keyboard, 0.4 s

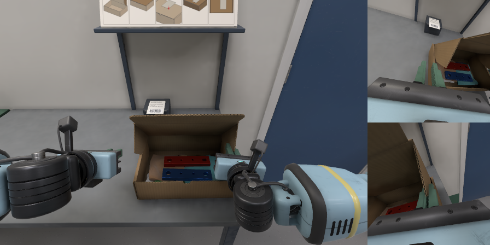R 137 373 385, 4 25 97, 100 8 -6, 3. L -182 339 331, 12 55 83, 99 -6 -10, 15. Base. Head 0 36. Camera 510, 0 59 81, 100 0 0

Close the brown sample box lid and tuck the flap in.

R> z2 L> a10 r30 w11 k13 e3 l4 x6
